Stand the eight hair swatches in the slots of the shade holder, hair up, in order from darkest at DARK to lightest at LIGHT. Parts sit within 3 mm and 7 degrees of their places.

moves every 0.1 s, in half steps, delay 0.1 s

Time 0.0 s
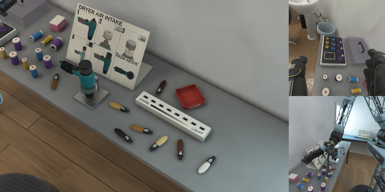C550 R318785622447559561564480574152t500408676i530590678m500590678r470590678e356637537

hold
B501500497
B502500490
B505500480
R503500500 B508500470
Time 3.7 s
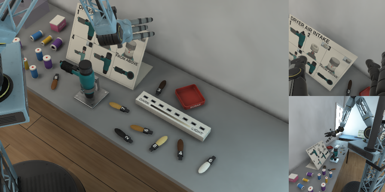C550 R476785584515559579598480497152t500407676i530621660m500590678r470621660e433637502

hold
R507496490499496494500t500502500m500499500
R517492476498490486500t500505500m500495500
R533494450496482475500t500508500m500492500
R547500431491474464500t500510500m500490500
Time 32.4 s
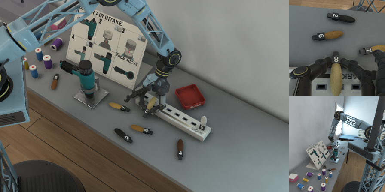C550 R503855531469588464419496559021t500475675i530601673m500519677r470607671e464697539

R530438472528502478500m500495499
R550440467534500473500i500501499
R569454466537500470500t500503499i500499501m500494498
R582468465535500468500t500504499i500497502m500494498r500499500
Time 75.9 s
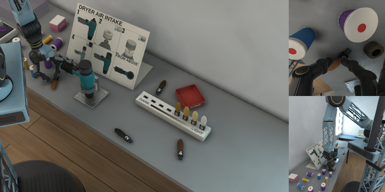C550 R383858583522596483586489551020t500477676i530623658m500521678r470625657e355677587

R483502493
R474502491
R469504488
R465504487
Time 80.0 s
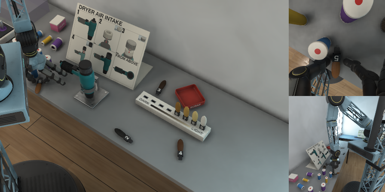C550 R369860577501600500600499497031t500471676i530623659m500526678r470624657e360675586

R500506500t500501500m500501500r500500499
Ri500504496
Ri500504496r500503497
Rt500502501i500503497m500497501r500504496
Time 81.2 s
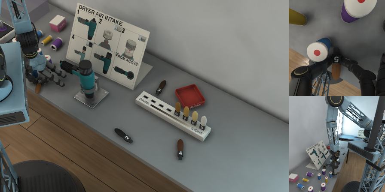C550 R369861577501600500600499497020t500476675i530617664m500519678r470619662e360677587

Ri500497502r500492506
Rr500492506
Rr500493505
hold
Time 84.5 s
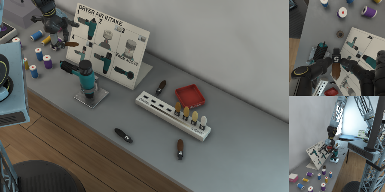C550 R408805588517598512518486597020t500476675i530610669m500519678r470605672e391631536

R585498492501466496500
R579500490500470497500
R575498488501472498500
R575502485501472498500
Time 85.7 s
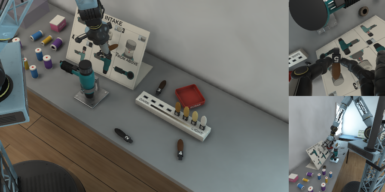C550 R453809579510596524454482587020t500476675i530610669m500519678r470605672e430638513

R559528459507472497500e571536432
R560530454510472497500e570538427
R562534448511472495500
R561540443511470491500
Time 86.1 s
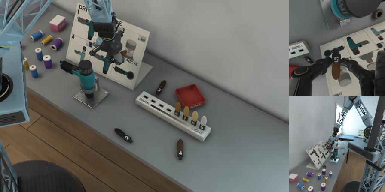C550 R467815569505595531436479574020t500476675i530610669m500519678r470605672e448648495

R563544437513470489500
R564550431514470488500
R564558421513472485500
R558566416511474481500e544558438
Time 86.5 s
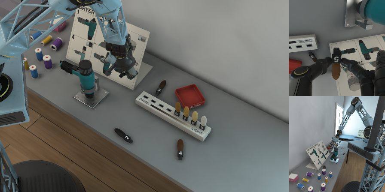C550 R478823558505592539422479559020t500476675i530610669m500519678r470605672e458657480

R548576416507484480500e533544494
R541586416501494481500e528538550
R525586427497504483500e524536586
R513580440493514485500e522538600
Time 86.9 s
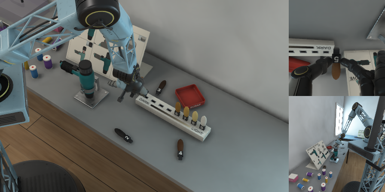C550 R488838542510589545413486548020t500476675i530610669m500519678r470605672e467668474

R505562455491518489500e515532597
R503546468491514491500e508524582
R502524484493508495500e501512557
Re498504533
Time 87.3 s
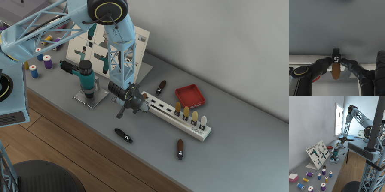C550 R491852532521589540417494555020t500476675i530610669m500519678r470605672e471675488

hold
hold
hold
hold
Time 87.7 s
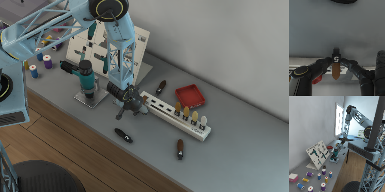C550 R491853531522590539418496557020t500476675i530610669m500519678r470605672e471676492

R497512500500502500500
R496522499
R496526499
R498520499
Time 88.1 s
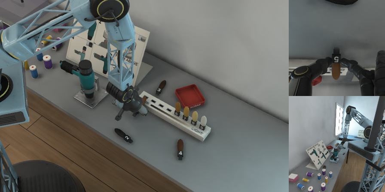C550 R490855531522590538418496557020t500476675i530610669m500519678r470605672e472678494

R500516500
R502512504499502502500
R506506509487500511500
R508502513474500519500
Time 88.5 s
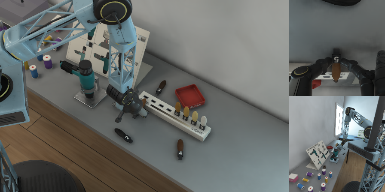C550 R490859531522590538419495558019t500476675i530610669m500519678r470605672e473681496

R513498517465498524500
R512498518461500526500
R514496515460500528500
R511498515459500530500e503520530
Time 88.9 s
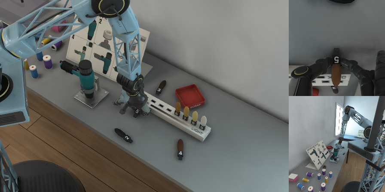C550 R492859533508598519419496558020t500476675i530610669m500519678r470605672e471678500

R511498515458498531500m500493497e503530554
R509498519457498533500e497540586
R510498520455500532500e498556599
R509500519454500533500e501574594
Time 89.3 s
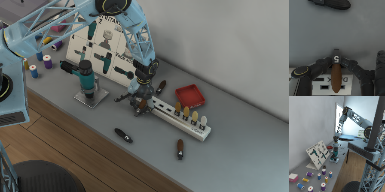C550 R494858535488599491419495558020t500476675i530610669m500519678r470605672e471683509

R508500516455498532500
R508502513459498530500
R505502511469498519500
R504502505483500510500
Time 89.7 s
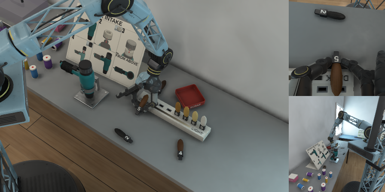C550 R495858537468587463420495559020t500476675i530610669m500519677r470605672e472698525

R498496499
R496490495
R494486491500500500500
R497482490506500499500
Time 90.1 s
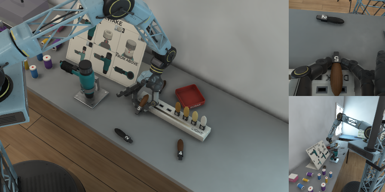C550 R495858537464583457420496560020t500476675i530610669m500519677r470605672e472702528

R501478488516502494500
R508472486529504487500
R520466482541504480500
R530462482547504475500
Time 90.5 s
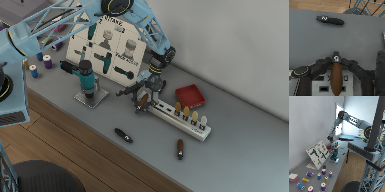C550 R495854536467588466420493560020t500476675i530610669m500519677r470605672e472693521

R539460484550504467500
R548460485551504460500
R559464486550502457500
R571472487548502453500
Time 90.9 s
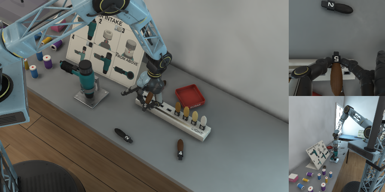C550 R504845533491600502419492559020t500476675i530610669m500519677r470605672e469673493

R576482490542502451500
R577494496532504452500
R566506501522502459500
R546514504513502472500
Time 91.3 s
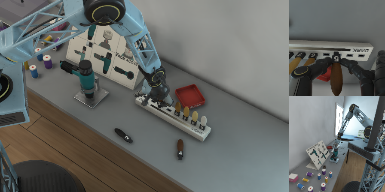C550 R518842532519595525419501559020t500476675i530610669m500519677r470605672e469672482

R528512503504502483500
hold
hold
R500502500
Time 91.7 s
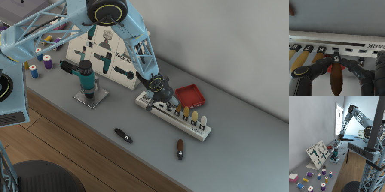C550 R525844533532590529420508560020t500476675i530610669m500519677r470605672e470674485

hold
hold
hold
R498502496504500498500t500507498m500489496
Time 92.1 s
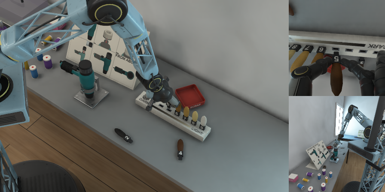C550 R525844533532590529421508560020t500476675i530610669m500519677r470605672e470674486

R495506494511502495500t500511497i500501499m500484494r500506496
R494508491515502493500i500499500m500483494r500505497
R499508492512502497500r500504497
R503508492508500499500i500501499r500502498
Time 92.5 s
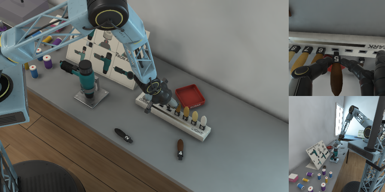C550 R525845532535587534421507561018t500477675i530608670m500519677r470606672e472676480

R503508495506500502500i500503498
R502510494505500503500r500496502
R502510497505500503500r500493504
R502510497505498503500
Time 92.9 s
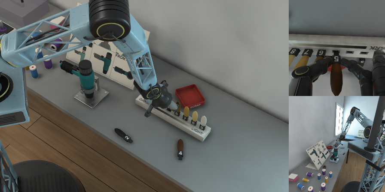C550 R525847531534586538422504562018t500477676i530604673m500518677r470607670e474680473

R503510500503498507500r500494503
R503510500497500510500
R503510502496500512500r500496502
R503510502495500514500
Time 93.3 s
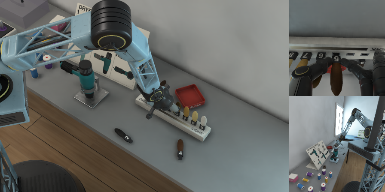C550 R526849531530587539421500561018t500477676i530604673m500518677r470599674e475683467

Rr500496501
R500500500500500500500
hold
hold
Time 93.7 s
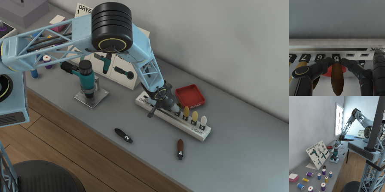C550 R526850531526589537421497561018t500477676i530604673m500519678r470595676e475684466

hold
hold
hold
Rt500509497m500485494
Rt500504499i500502499m500493498
